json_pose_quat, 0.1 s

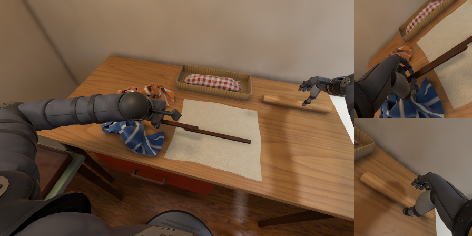R 760 -406 924, 16 1 -99, 99 1 16, 69, tips 15 5 125, 21 89 126, 4 89 125, -12 90 122, -27 91 108. L 449 174 932, 0 0 -100, -100 -1 0, 4, tips 18 -33 106, 19 -59 108, 7 -45 63, -11 -43 56, -22 -42 51. Base. Head 15 52. Camera 123 19 1408, 60 16 -79, 26 -97 0
{"right": {"position": [0.760, -0.406, 0.924], "rotation": [0.055, 0.701, 0.708, 0.059], "gripper": 0.069, "thumb": [0.015, 0.005, 0.125], "index": [0.021, 0.089, 0.126], "middle": [0.004, 0.089, 0.125], "ring": [-0.012, 0.090, 0.122], "little": [-0.027, 0.091, 0.108]}, "left": {"position": [0.449, 0.174, 0.932], "rotation": [0.000, 0.711, -0.703, -0.001], "gripper": 0.004, "thumb": [0.018, -0.033, 0.106], "index": [0.019, -0.059, 0.108], "middle": [0.007, -0.045, 0.063], "ring": [-0.011, -0.043, 0.056], "little": [-0.022, -0.042, 0.051]}, "base": [0.000, 0.000, 0.000], "head": [0.261, 0.907]}

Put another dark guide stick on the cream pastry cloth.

{"right": {"gripper": 0.070, "thumb": [0.015, 0.004, 0.125], "little": [-0.027, 0.091, 0.109]}, "left": {"position": [0.452, 0.141, 0.927], "gripper": 0.000, "thumb": [0.018, -0.038, 0.104], "index": [0.020, -0.051, 0.104]}}
